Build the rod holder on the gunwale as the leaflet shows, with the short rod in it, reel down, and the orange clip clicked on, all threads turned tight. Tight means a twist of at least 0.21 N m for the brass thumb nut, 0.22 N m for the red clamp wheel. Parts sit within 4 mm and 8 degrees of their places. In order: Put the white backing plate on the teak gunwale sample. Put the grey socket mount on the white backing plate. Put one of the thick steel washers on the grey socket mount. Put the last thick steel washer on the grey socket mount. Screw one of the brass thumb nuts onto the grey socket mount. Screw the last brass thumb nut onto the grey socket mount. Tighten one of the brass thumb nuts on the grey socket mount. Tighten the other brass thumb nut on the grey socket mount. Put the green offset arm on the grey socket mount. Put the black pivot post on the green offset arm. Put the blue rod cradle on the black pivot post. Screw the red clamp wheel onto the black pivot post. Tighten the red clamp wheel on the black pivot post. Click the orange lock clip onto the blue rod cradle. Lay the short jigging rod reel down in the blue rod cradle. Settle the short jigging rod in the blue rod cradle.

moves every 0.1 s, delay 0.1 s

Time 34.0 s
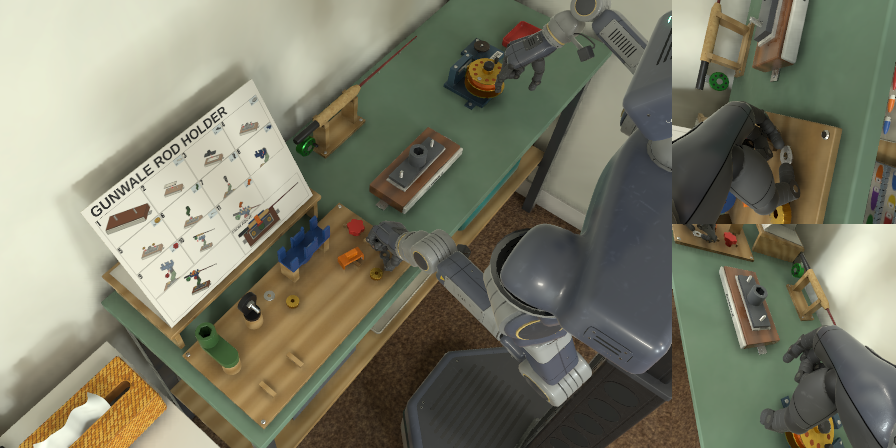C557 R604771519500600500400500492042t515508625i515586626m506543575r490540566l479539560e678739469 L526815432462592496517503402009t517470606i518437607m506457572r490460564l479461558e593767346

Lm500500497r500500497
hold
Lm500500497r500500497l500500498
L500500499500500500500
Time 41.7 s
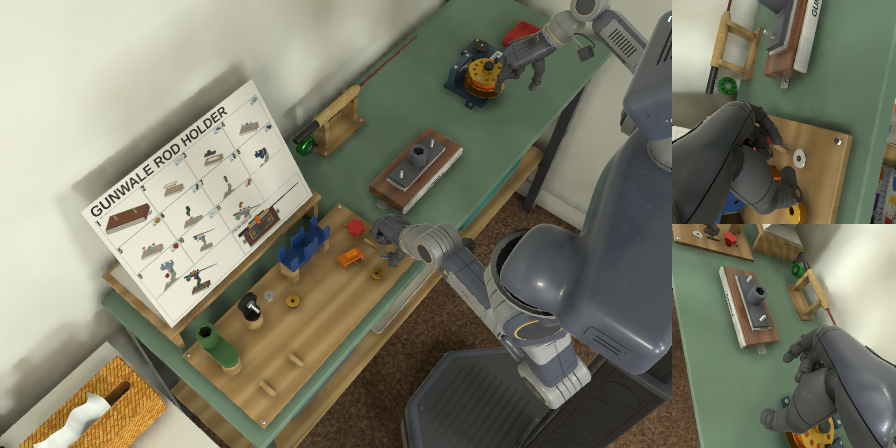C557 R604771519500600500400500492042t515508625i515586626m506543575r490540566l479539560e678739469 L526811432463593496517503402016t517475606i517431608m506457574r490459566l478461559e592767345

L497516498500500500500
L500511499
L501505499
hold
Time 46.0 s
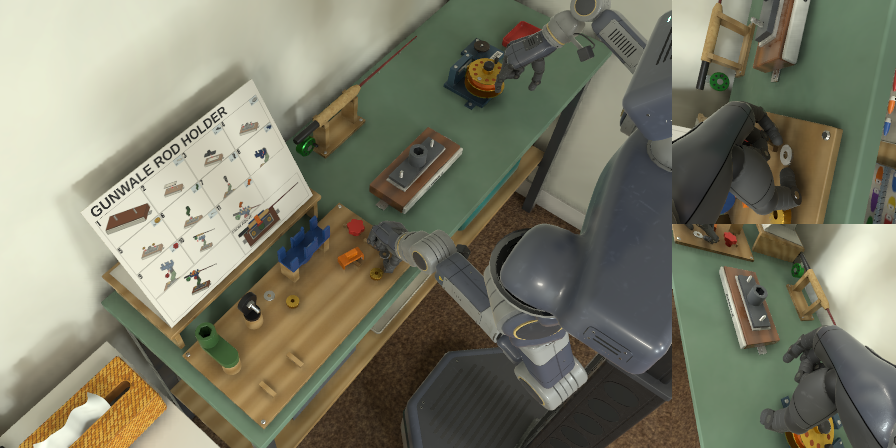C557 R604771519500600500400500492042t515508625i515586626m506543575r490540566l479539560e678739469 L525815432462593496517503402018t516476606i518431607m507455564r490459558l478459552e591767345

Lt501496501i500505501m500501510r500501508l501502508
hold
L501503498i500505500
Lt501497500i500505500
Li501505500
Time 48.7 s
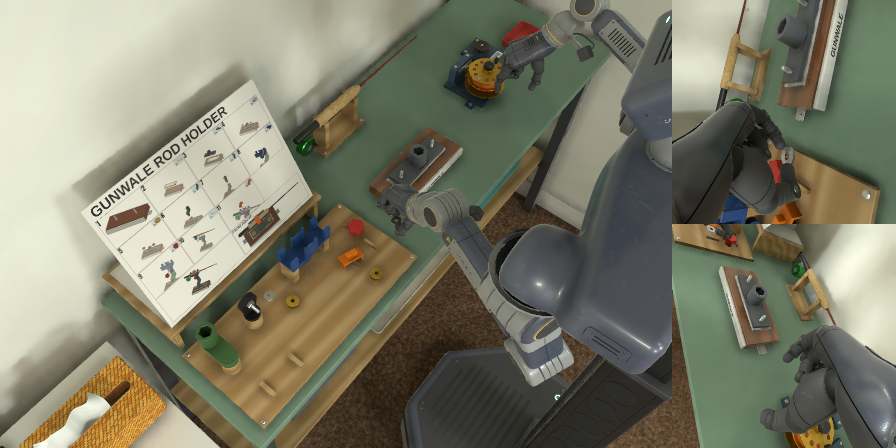C557 R604771519500600500400500492042t515508625i515586626m506543575r490540566l479539560e678739469 L532798446465594496515502401009t517471607i519438608m507456568r490459560l479460554e589767357

L521492548501502499500
L521494548501502499500
L522495548501502499500t499498499i500504498
L522495547502502499500e502478535
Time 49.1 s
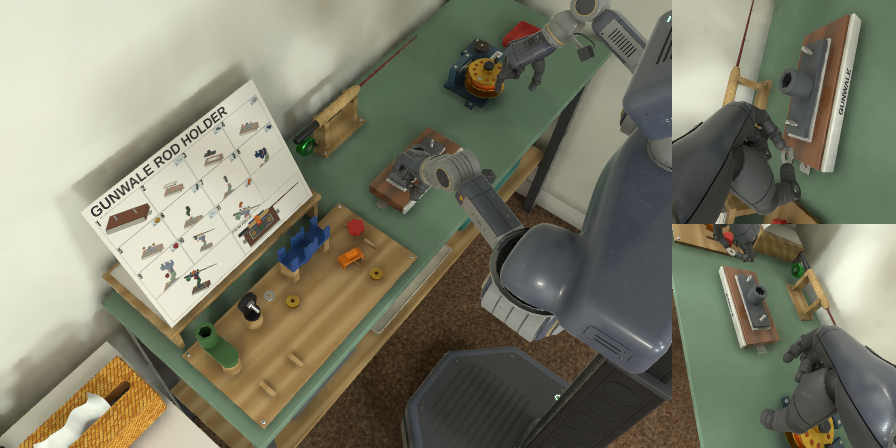C557 R604771519500600500400500492042t515508625i515586626m506543575r490540566l479539560e678739469 L541795468467594498513502401009t517471607i519438608m507456568r490459560l479460554e598757377

L523495547502502498500t499497499i500505498m500500499r500499499l500500499e497478533
L523497547501502498500t500497498m500500498r500499498l500499499e494476534
L522500545501502498500l500499498
L520504541i501505497m500500498
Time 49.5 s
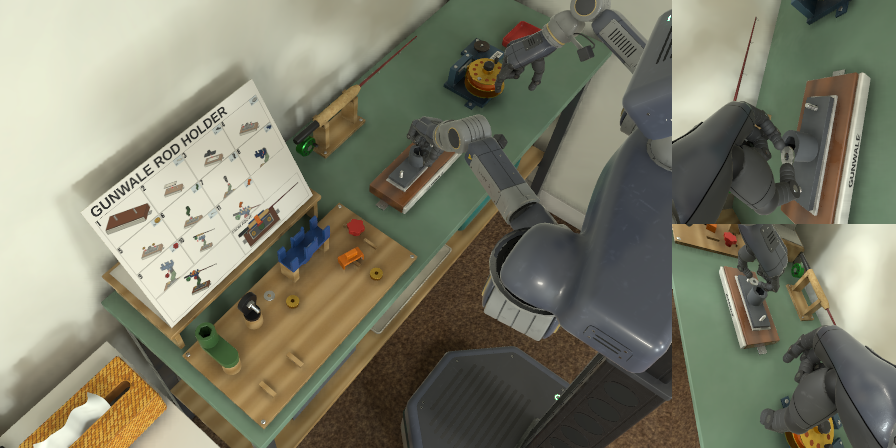C557 R604771519500600500400500492042t515508625i515586626m506543575r490540566l479539560e678739469 L552793493469595499510503400009t517471607i518438608m507456566r490458559l479459554e596744396

L514509529r499500499e492477523
L509512515e502473519
L508508505501501499500e505480511
Le503493503
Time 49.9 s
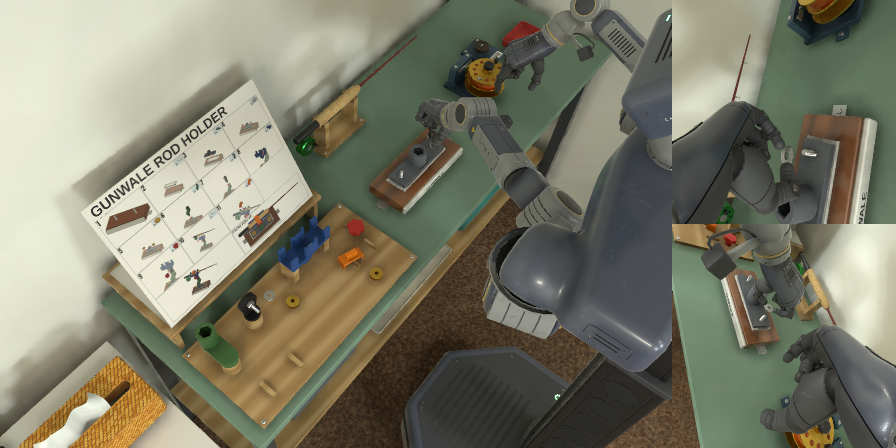C557 R604771519500600500400500492042t515508625i515586626m506543575r490540566l479539560e678739469 L557797504470595500509503400009t517471607i518438608m507456565r490458558l478459552e595734405

L502500498t499499499i501505498
Li501504498m500500501r500500501l500500501
L499500498m500500502r500500502
L497503498499502502500l501501502e502488506
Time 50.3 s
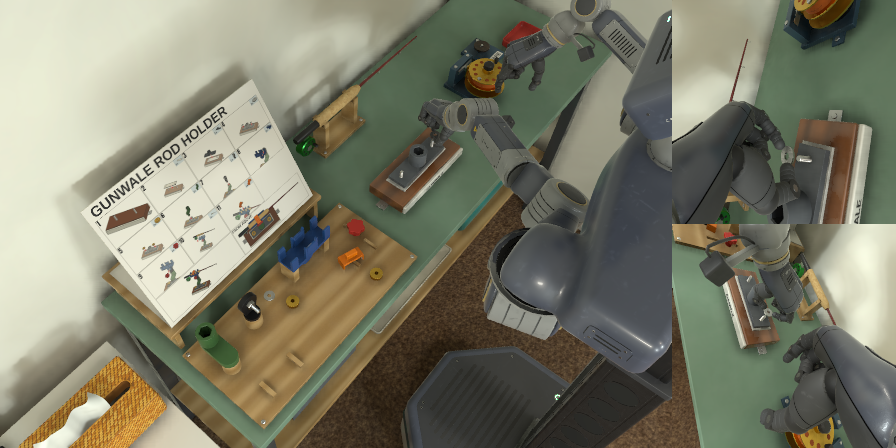C557 R604771519500600500400500492042t515508625i515586626m506543575r490540566l479539560e678739469 L558797505470595501508503400009t517471607i518438608m507456565r490458558l478459553e595734405

L498505498498505504500m500500502e504477511
L502503498498506505500e503483508
L502503497499505504500
hold
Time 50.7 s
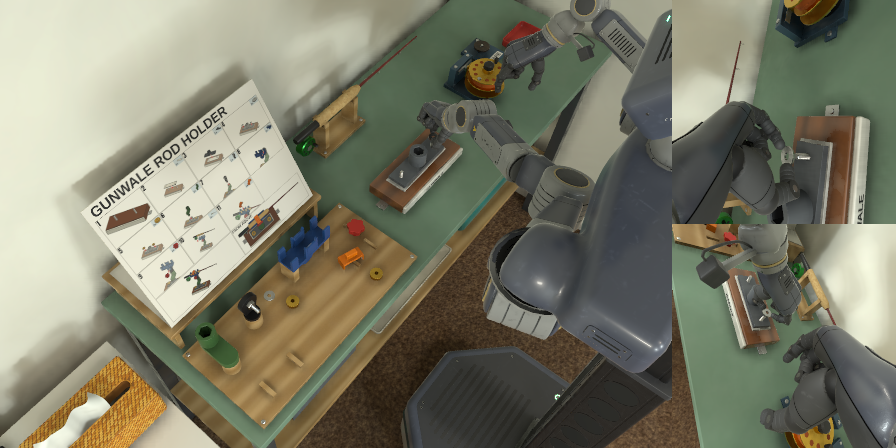C557 R604771519500600500400500492042t515508625i515586626m506543575r490540566l479539560e678739469 L557799504465594500501501400009t517471607i518438608m507456568r490458560l479460554e597727407

hold
hold
hold
L499499500502500501500
L499498501503500501500
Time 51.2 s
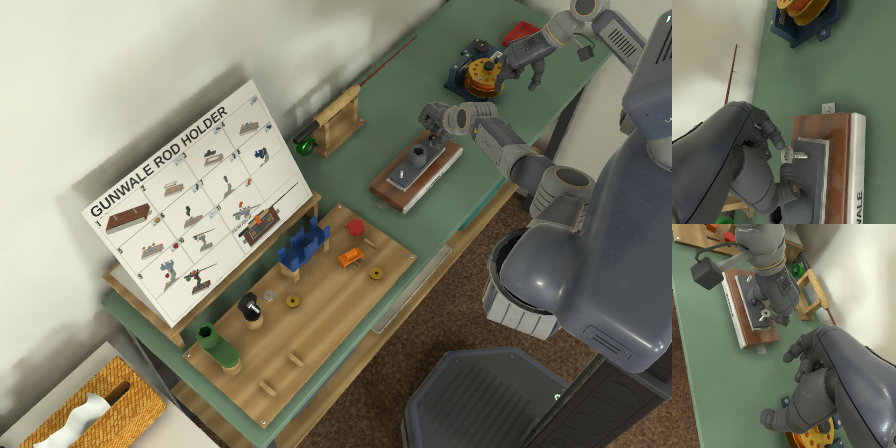C557 R604771519500600500400500492042t515508625i515586626m506543575r490540566l479539560e678739469 L557799504464593501500501400009t517471607i518438608m507456568r490458560l479460554e597728407

hold
L499499498501500500500
hold
hold
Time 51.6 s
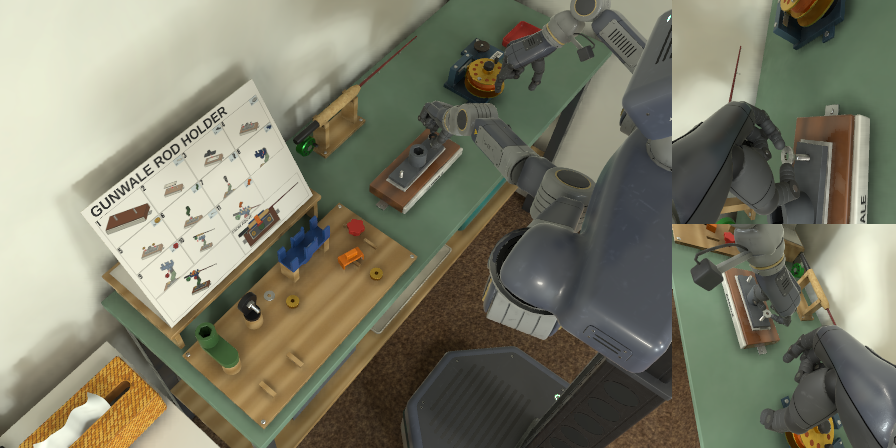C557 R604771519500600500400500492042t515508625i515586626m506543575r490540566l479539560e678739469 L557799505463593503500504400009t517471607i518438608m507456568r490458560l479460554e598728407

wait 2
R500500499 L501500498
R500501499 L500501498
R500502498 L500501499
R500502498e500504501 L500502499e498506500
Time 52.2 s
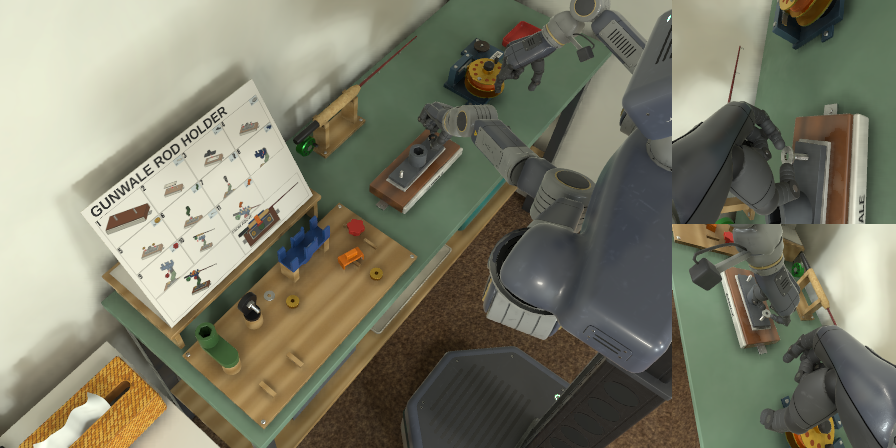C557 R604772519500600500400500492042t515508625i515586626m506543575r490540566l479539560e678740469 L557800505463593504500504400009t517471607i518438608m507456568r490458560l479460554e597728407

R500502498e500505501 L500503498e500508499
R500502499e500504501 L500503498e500506500
R500503499e500503501 L500502499e499504501
R500504498e499504500 L500503499e499504501
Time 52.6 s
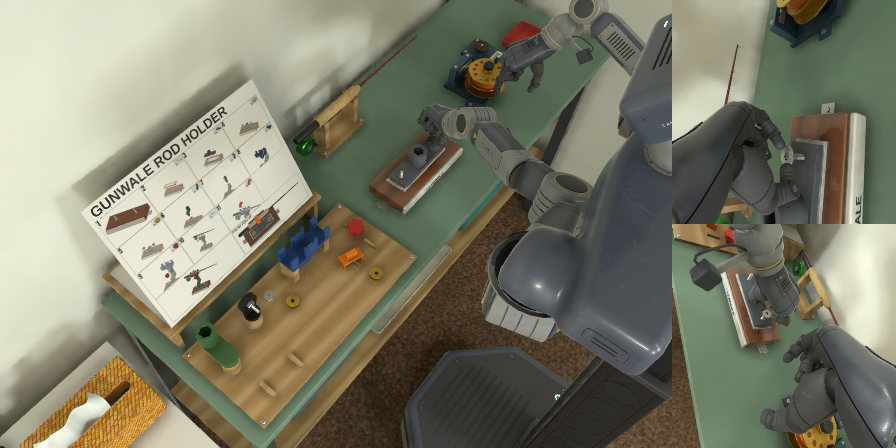C557 R604773519500600500400500492042t515508625i515586626m506543575r490540566l479539560e678742469 L557802505463593503500504400009t517471607i518438608m507456568r490458560l479460554e597731407

R500504498e499505500 L500503498e499505500
R501504499e499504500 L500503498e499505500
R501504499e500504501 L500504498e499505500
R500503498e500504501 L500504499e498504501
